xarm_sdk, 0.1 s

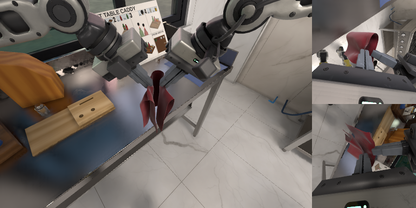R 398 -25 240, 15 54 -83, 0 84 55, 2. L 398 23 240, 14 -54 -83, 0 -84 55, 2. Base. Head 0 49. Camera 119 -1 472, 66 0 -75, 0 -100 0
right.set_servo_cartesian([397.8, -25.4, 239.8, 146.4, 7.2, 175.0])
right.set_gripper_position(13)
left.set_servo_cartesian([398.4, 23.4, 240.0, 146.4, -6.8, 4.7])
left.set_gripper_position(13)
base.move(0.0, 0.0, 0.0)
head.move(0.1, 48.8)

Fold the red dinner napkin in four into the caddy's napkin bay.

right.set_servo_cartesian([396.8, -25.4, 239.8, 146.5, 7.2, 174.9])
right.set_gripper_position(6)
left.set_servo_cartesian([397.4, 23.8, 240.2, 146.3, -6.9, 4.7])
left.set_gripper_position(5)
base.move(-53.2, 2.6, -6.5)
head.move(0.2, 48.7)
